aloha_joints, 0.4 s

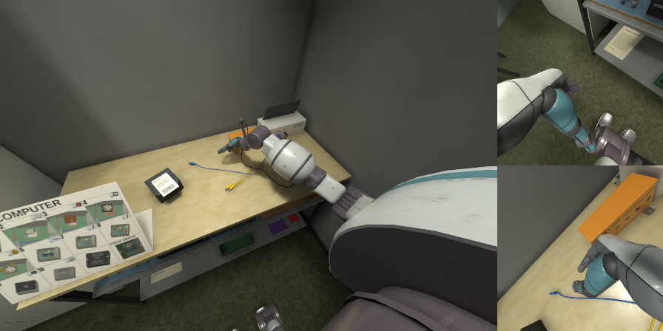R joints 33 37 -18 99 45 -58 97, 765 -246 887, 35 81 -47, 61 -58 -55, 11, tips 21 36 153, 23 81 155, 8 54 93. L joints -36 14 -1 132 -1 -75 77, 138 238 651, -18 -44 -88, -40 -79 47, 119, tips 21 14 152, 30 -130 154, 6 -130 154. Torso joints 524. Base. Head -31 49. Camera 148 -40 1496, 56 -33 -76, -51 -86 0
[-0.627, 0.246, -0.026, 2.299, -0.013, -1.302, 1.344, 1.00, 0.021, 0.014, 0.152, 0.030, -0.130, 0.154, 0.006, -0.130, 0.154, 0.581, 0.638, -0.313, 1.722, 0.778, -1.007, 1.686, 0.10, 0.021, 0.036, 0.153, 0.023, 0.081, 0.155, 0.008, 0.054, 0.093, 0.524, 0.000, 0.000, 0.000, -0.535, 0.856]

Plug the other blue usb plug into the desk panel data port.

[-0.628, 0.246, -0.025, 2.299, -0.011, -1.301, 1.344, 1.00, 0.021, 0.013, 0.152, 0.030, -0.130, 0.154, 0.006, -0.130, 0.154, 0.746, 0.524, -0.490, 1.639, 0.611, -1.060, 1.582, 0.10, 0.021, 0.035, 0.153, 0.023, 0.081, 0.155, 0.008, 0.054, 0.093, 0.524, 0.000, 0.000, 0.000, -0.535, 0.856]
